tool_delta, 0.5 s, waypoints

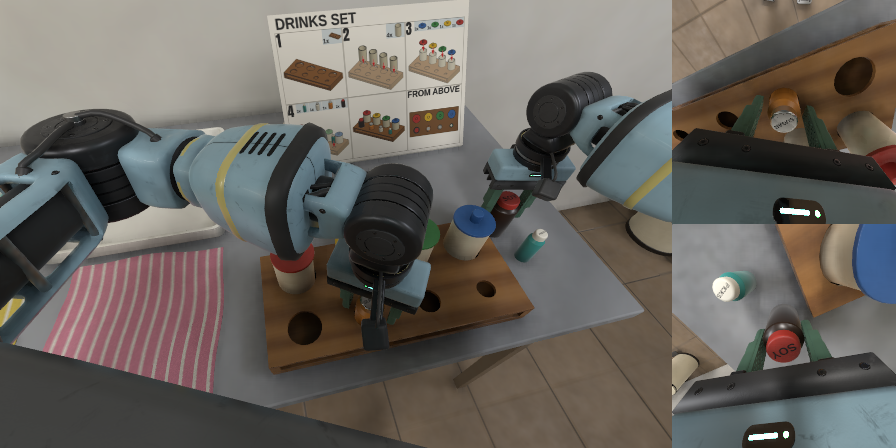R 304 435 375, 0 100 -1, -100 0 2, 47. L 49 427 184, 0 100 1, -93 0 37, 56. Base. Head 12 52. Camera 490, 0 79 62, 100 0 0

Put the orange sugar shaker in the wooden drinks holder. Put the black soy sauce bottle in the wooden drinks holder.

R499500431500500500496 L499502438500500500500 E500500
